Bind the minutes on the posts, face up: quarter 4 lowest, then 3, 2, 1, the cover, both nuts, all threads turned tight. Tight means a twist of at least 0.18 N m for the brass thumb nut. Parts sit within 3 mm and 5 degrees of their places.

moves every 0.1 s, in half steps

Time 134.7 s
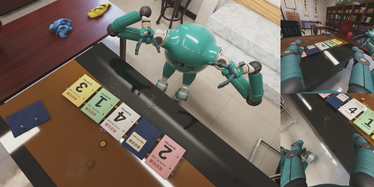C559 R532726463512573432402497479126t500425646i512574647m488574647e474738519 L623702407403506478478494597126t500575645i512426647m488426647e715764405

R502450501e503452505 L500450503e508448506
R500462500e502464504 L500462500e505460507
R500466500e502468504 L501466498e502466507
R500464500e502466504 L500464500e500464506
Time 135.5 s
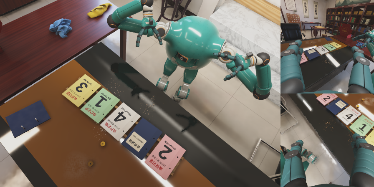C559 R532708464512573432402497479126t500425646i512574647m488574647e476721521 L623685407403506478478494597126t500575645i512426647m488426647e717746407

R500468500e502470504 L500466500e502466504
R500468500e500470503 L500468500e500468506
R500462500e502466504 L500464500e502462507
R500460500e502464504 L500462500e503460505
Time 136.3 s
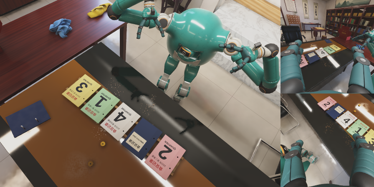C559 R532692464512573432402497479126t500425646i512574647m488574647e476705522 L623669407403506478478494597126t500575645i512426647m488426647e717730409

R502462501e503464505 L500462500e504462508
R500462500e503464505 L500460500e501462508
R500460500e503464505 L500460500e501460511
R500458500e504460508 L500458500e504458514
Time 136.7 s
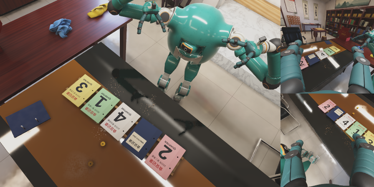C559 R532683464512573432402497479126t500425646i512574647m488574647e477696524 L623660407403506478478495597126t500575645i512426647m488426647e718721411

R501462498e505466507 L501464498e504462517
R501470498e505474507 L500472497e505470519
R500482497e503484505 L498484496e503480518
R498494496501500498500e503494503 L497496495501498498500e504488511
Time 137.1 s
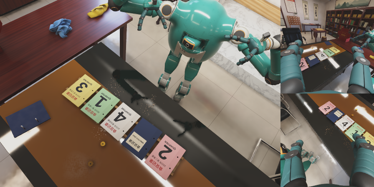C559 R532678463512573432402497479126t500425646i512574647m488574647e478690525 L623655406403506478478494597126t500575645i512426647m488426647e719714415

L498502496e503496505
Le503498500
L502496501
hold
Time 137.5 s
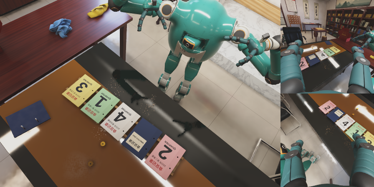C559 R532679463513573433402498479126t500425646i512574647m488574647e478691525 L623656406403507478477494597126t500575645i512426647m488426647e719714416

hold
R500498500t500498499i500502499m500502499
Rt500491495i500509496m500509496
Rt500482488i500519489m500519489
Rt500477483i500524485m500524485
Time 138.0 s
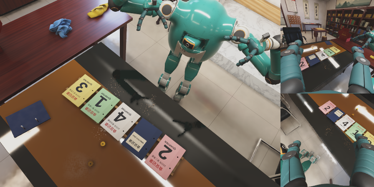C559 R532678463513573433402498479126t500417641i512582643m488582643e478690525 L623655406403507478477494597126t500575645i512426647m488426647e719714416

Rt500481485i500520486m500520486
Rt500489490
hold
hold
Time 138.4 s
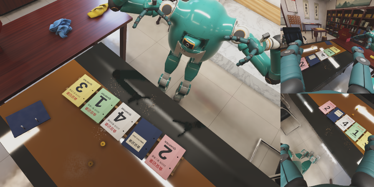C559 R532678463513573433402498479126t500399626i512601630m488601630e478690525 L623655406403506478477494597126t500575645i512426647m488426647e719714416

hold
R487508494t500505504i500495503m500495503e501512508
R472520487500504500500e500526521
R454532480498508499500t500505504i500495503m500495503e503542531
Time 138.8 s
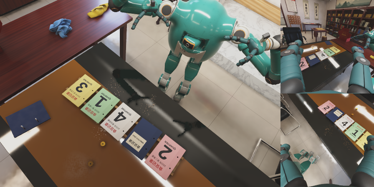C559 R529680461512573433402498480126t500401628i512598632m488598632e478693527 L623655406403506478477494597126t500575645i512426647m488426647e719714416

R441540471497510500500t500504504i500495503m500495503e505546541
R426552464497514500500i500495502m500495502e509556539
R413560458497518500500t500503503e512568523
R407566456497520500500t500504503i500497502m500497502e514572514
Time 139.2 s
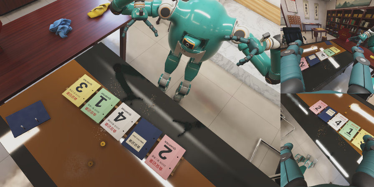C559 R513691454505572431401498490126t500405632i512592635m488592635e480706534 L623655406403506478477494597126t500575645i512426647m488426647e719714416

R405570452496524502500t500502501i500501500m500501500
R405568452496526502500i500501500m500501500
R403568450496528502500
R403568450494530500500
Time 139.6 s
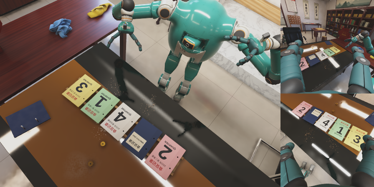C559 R491707444492571430400497509126t500408633i512592635m488592635e483718537 L623655406403506478477494597126t500575645i512426647m488426647e719714416

R403568450494530500500
R403570450494530500500
R405570449494530500500
R407568448494530500500e510532469
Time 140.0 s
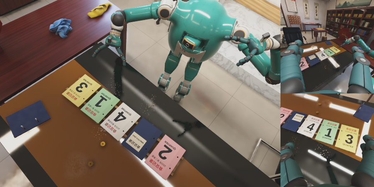C559 R469723433476568431405498530126t500407633i512592635m488592635e486725535 L623655406403506478477494597126t500575645i512426647m488426647e719714416

R407568448496530502500e511532459
R404570446496530502500
R404570446494530500500
R406570447494528500500
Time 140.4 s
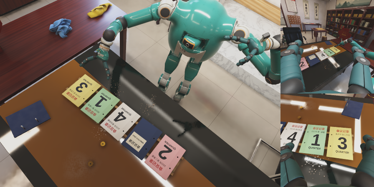C559 R448739423461567436414498550126t500407633i512592635m488592635e488731526 L623655406403506478477494597126t500575645i512426647m488426647e719714416

R407570446494526500500
R407570446496524502500
R410568448496522502500e517510418
R422560453496518502500e517504420
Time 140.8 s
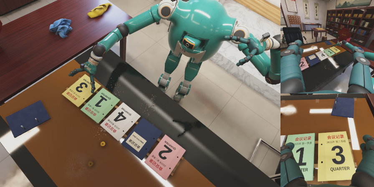C559 R427755413450565443424499565126t500407633i512592635m488592635e491734510 L623655406403506478477494597126t500575645i512426647m488426647e719714416

R434554458496514502500
R450542469497510500500
R465530476497506500500
R483516486 L500500500
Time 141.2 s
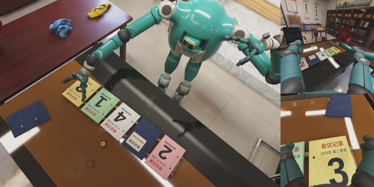C559 R416766407446564446429500570126t500407633i512592635m488592635e493732497 L623655406403506478477494597126t500575645i512426647m488426647e719714416

R495504493
hold
hold
hold
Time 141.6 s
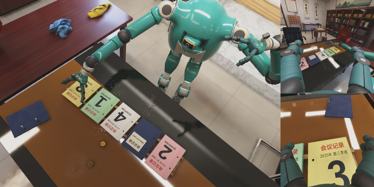C559 R415767406446564445429500570126t500407633i512592635m488592635e493731496 L623655406403506478477494597126t500575645i512426647m488426647e719714416

B507500498
B518499495
B531498491
B542497487
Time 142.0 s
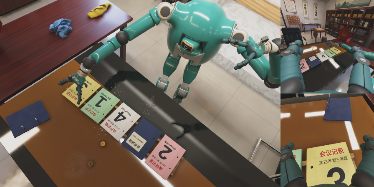C559 R409766402445564446430500572126t500407633i512592635m488592635e490731492 L617655398402506479479494598126t500575645i512426647m488426647e715714408

B551496484
B558495483
B562495482
B563495481
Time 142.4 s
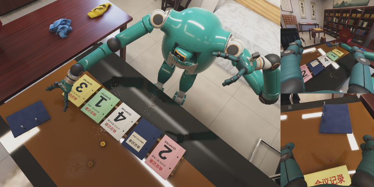C559 R391766390442564449434500576126t500407633i512592635m488592635e477731476 L598655375401506485484494599126t500575645i512426647m488426647e698714382

B561495481
B557496483
B550496485
B541497488
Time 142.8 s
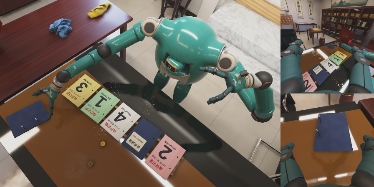C559 R374767380440564453438500579126t500407633i512592635m488592635e464731462 L580656354401507490489494599126t500575645i512426647m488426647e679714355

B529498491
B518499494
hold
hold
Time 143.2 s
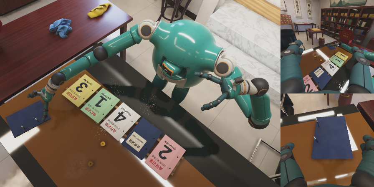C559 R369767378439564453439500580126t500407633i512592635m488592635e459731457 L575655349401507491491494599126t500575645i512426647m488426647e672714346

hold
hold
hold
hold
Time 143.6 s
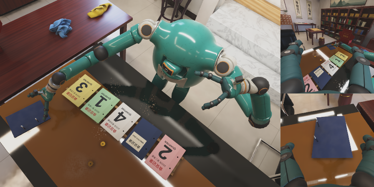C559 R369767379439564453439500580126t500407633i512592635m488592635e459731457 L575655350401506491491494599126t500575645i512426647m488426647e672714346

hold
R499514504502500501500t500499500i500499500m500499500
R496530507504502501500t500502502i500497502m500497502
R497546510507504501500t500500501i500501500m500501500
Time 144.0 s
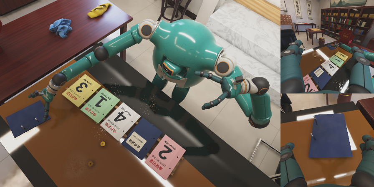C559 R369771380438565455440498580126t500408634i512591636m488591636e460732457 L575655350401506491491494599126t500575645i512426647m488426647e672714346

R497548510509504502500t500504502i500496502m500496502
R498546512509502502500t500502501i500498501m500498501e501498496
R496536507506502502500t500505503i500494503m500494503e498496496
R496528505t500509505i500492504m500492504e501500493
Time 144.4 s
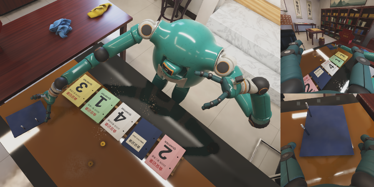C559 R368780382436566460442493581126t500412636i512587637m488587637e460732455 L575655350401506491491494599126t500575645i512426647m488426647e672714346

R502526501t500513507i500489506m500489506e505504491
R501514498t500496498i500504498m500504498e504502493
R500510500i500506497m500506497e502502494
Rt500491495m500507496
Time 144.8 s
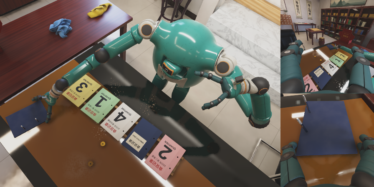C559 R368783382436566460442493581126t500411636i512587638m488587638e461733454 L575655350401506491491494599126t500575645i512426647m488426647e672714346

Rt500495497
Rm500501500
Rt500501500
Rt500505504i500497503m500497503
Rt500506504m500495504
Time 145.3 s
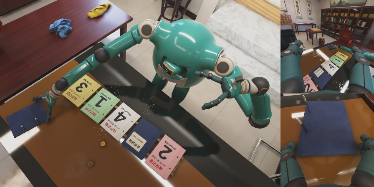C559 R368783382436566460442493581126t500410636i512588638m488589638e461733453 L575655350401506491491494599126t500575645i512426647m488426647e672714346

R500498500i500496503m500494504
Rt500503502m500496502
Rt500509505i500493504m500492504
Rt500516507i500488505m500487505
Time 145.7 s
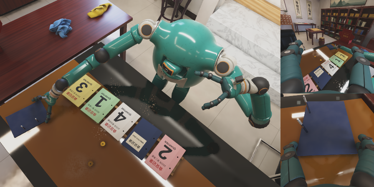C559 R368783382436566460442493581126t500414639i512583641m488583641e461733454 L575655350401506491491494599126t500575645i512426647m488426647e672714346

R503500500
R514502502501498498500t500509504i500495502m500491504
R531504503501494498500t500504503i500501500m500493504
R556504505502488501500t500501501i500504499m500493504
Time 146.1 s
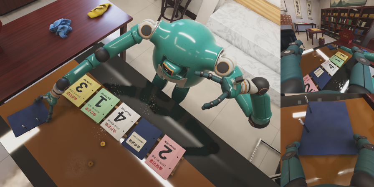C559 R372783382438566459440494580126t500419641i512575645m488584641e461735457 L575655350401506491491494599126t500575645i512426647m488426647e672714346

R573504506502482501500t500499500i500505498m500494503
R586506507500476500500t500499499i500505498m500495502
R591506506500474500500t500499499i500504498m500496502
R589504506501476498500
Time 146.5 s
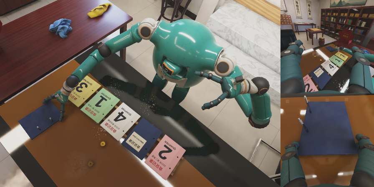C559 R389782383444566450429493570126t500416640i512580643m488583641e463741474 L575655350401506491491494599126t500575645i512426647m488426647e672714346

R581504506501478498500i500502499m500497502e513516553
R563504503500484500500m500497501
R543504502500492500500m500497501
R523504501501496498500t500499500i500501499
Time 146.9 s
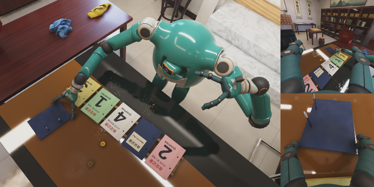C559 R402782384450566444422493562126t500415639i512582642m488584641e466744482 L575655350401506491491494599126t500575645i512426647m488426647e672714346

Rt500501501i500499500m500496502
Rt500504502i500498501m500494503
Rt500504502
Rt500503501m500496502
R500502500t500500501i500501500m500499501
R500500500t500498499i500502498m500501499
R500498500t500497498i500503497m500502498
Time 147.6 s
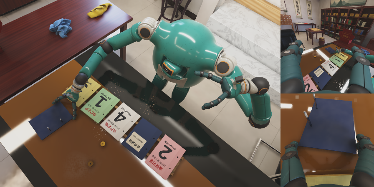C559 R403782384451566444421493561126t500414640i512581642m488584641e466743483 L575655350401506491491494599126t500575645i512426647m488426647e672714346

R500494500t500496497i500505497m500504497
R500486500t500495496i500505497m500505497
R500478500i500505498m500503498
R500468500t500499499i500503498
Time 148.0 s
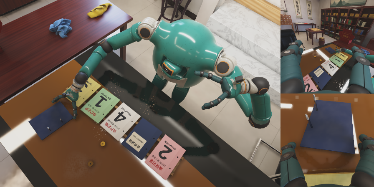C559 R403780384451566444421493561126t500410636i512586639m488589638e465742483 L575655350401506491491494599126t500575645i512426647m488426647e672714346

R500460500i500502498
R511460499501500498500
R527464496505500497500i500501499
R550468493508500494500
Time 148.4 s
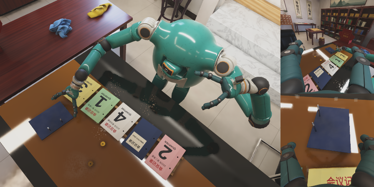C559 R406771383451568445421493561126t500410636i512588637m488589637e463739484 L575655350401506491491494599126t500575645i512426647m488426647e672714346

R573472491511500491500i500501500
R588476488513502487500e500504482
R596480489516502484500e500506469
R601484485517502483500e499502457
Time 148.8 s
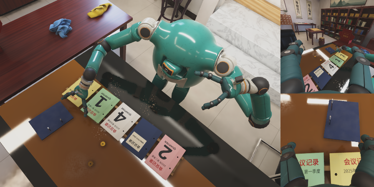C559 R425766381457577452421495561126t500410636i512589637m488589637e462740480 L575655350401506491491494599126t500575645i512426647m488426647e672714346

R599486484518502481500e498500449
R599490484521502481500e502502439
R604492485522500480500e497490438
R602492484522500480500e485468440
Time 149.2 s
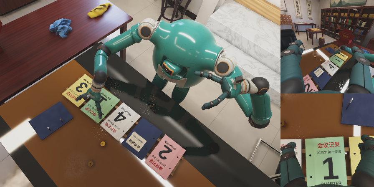C559 R447764378468588464422497562126t500410636i512589637m488589637e462739468 L575655350401506491491494599126t500575645i512426647m488426647e672714346

R600496487522502480500e479454441
R601500485520502480500e483454439
R599498484518502481500e489454436
R599502484520502483500e496458434
